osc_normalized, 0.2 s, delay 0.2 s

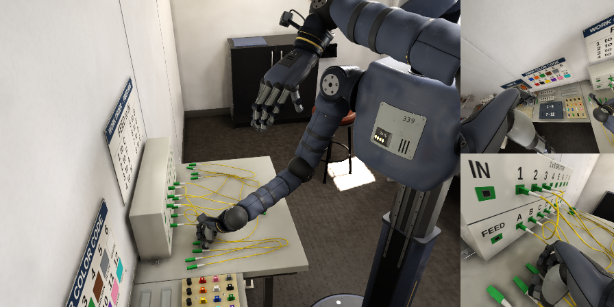R 530 -365 901, 43 -9 -90, -19 -98 0, 7, tips 17 31 106, 18 63 108, 6 43 74, -10 40 66, -22 39 60. L 433 -86 1471, 0 0 -100, -100 0 0, 96, tips 15 12 123, 21 -106 124, 4 -106 125, -13 -107 122, -28 -104 102. Base. Camera 863 419 1787, -44 -73 -53, -84 54 -5

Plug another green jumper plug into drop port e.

[0.003, 0.006, -0.013, 0.000, 0.000, 0.000, 0.85, 0.000, 0.000, 0.000, 0.000, 0.000, 0.000, 0.000, 0.000, 0.000, 0.000, 0.000, 0.000, 0.000, 0.000, 0.000, 0.000, 0.000, 0.000, 0.000, 0.000, 0.000, -1.00, 0.000, 0.000, 0.000, 0.000, 0.000, 0.000, 0.000, 0.000, 0.000, 0.000, 0.000, 0.000, 0.000, 0.000, 0.000, 0.000, 0.000, 0.000]
